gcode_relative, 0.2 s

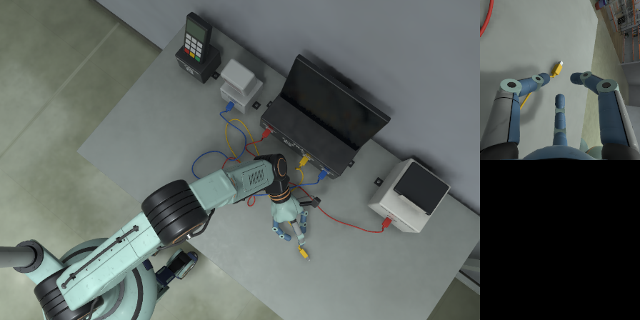R 438 -365 66, -36 -72 -59, -91 12 40, 39, tips 0 -27 146, 24 14 146, -24 14 146. Base. Camera 375 -227 1199, 12 12 -99, 61 -79 -2

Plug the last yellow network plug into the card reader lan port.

G91 G1 X-5.3 Y-9.7 Z-7.1 A0.0 B0.0 C-0.3 S38.9
